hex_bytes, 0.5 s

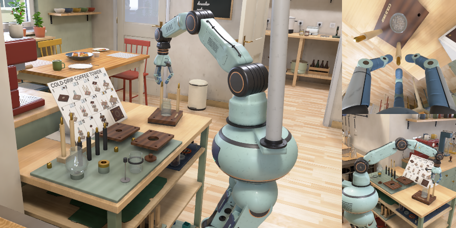R -30 461 1851, 0 100 0, -99 0 16, 34, tips 0 -25 146, 22 12 147, -22 13 146. Base. Camera 657, 1 33 94, 100 -4 0

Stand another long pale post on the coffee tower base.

CED9F16D98027F15DDC29800800800800800800800800800800800800
